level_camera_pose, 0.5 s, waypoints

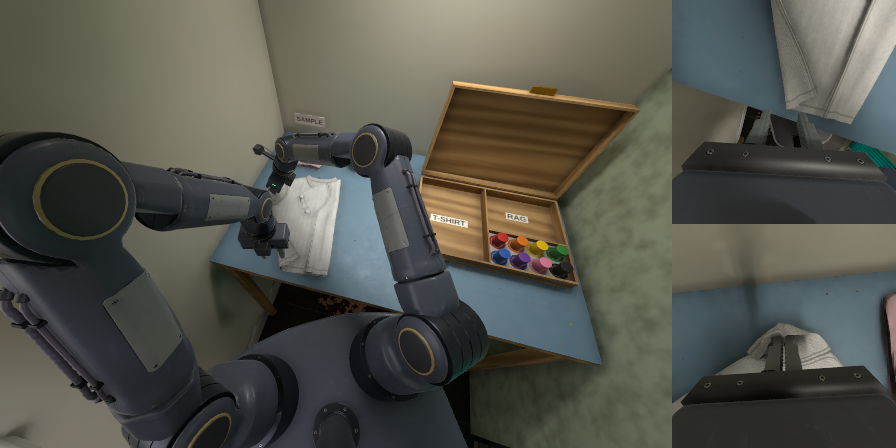R -215 672 578, -41 91 11, 26 0 96, 4. L -171 621 304, 0 100 0, 100 0 1, 39. Base. Head -15 57. Camera 705, 0 84 54, 100 0 0
R446668394459591511526500596004 L457655326500600500600500501039 B500500500 E500500

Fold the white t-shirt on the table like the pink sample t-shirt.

R446668394459591511526500596001 L460658327500600499595500533043 E501500
